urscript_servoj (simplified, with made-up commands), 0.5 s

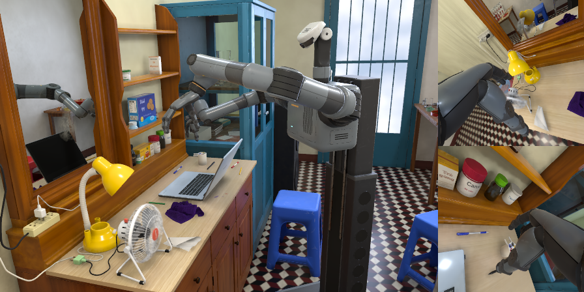R joints -19 85 0 89 42 -67 84, 414 -738 220, -6 -9 -99, 25 -97 7, 52, tips 17 0 124, 28 93 125, 6 44 74, -13 40 67. L joints 103 43 -75 81 -104 79 -119, 606 -34 445, 0 0 -100, -100 0 0, 96, tips 17 13 122, 29 -106 123, 6 -107 125, -18 -107 121. Torso joints 715. Base. Camera 843 1251 741, -27 -92 -28, -96 29 -3
right: servoj([-0.3299, 1.4881, 0.0068, 1.5599, 0.7379, -1.1685, 1.4615])
right: rq_move(117)
right: set_thumb([0.017, 0.000, 0.124])
right: set_index([0.028, 0.093, 0.125])
right: set_middle([0.006, 0.044, 0.074])
right: set_ring([-0.013, 0.040, 0.067])
left: servoj([1.8002, 0.7524, -1.3049, 1.4080, -1.8181, 1.3804, -2.0684])
left: rq_move(0)
left: set_thumb([0.017, 0.013, 0.122])
left: set_index([0.029, -0.106, 0.123])
left: set_middle([0.006, -0.107, 0.125])
left: set_ring([-0.018, -0.107, 0.121])
set_torso([0.715])
set_base([0.000, 0.000, 0.0000])

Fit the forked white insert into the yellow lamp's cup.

right: servoj([-0.2534, 1.3825, -0.0938, 1.2232, 0.7825, -0.9463, 1.3381])
right: set_middle([0.006, 0.044, 0.075])
left: servoj([1.7993, 0.7511, -1.3058, 1.4065, -1.8188, 1.3796, -2.0687])
set_base([0.000, 0.000, 0.0001])
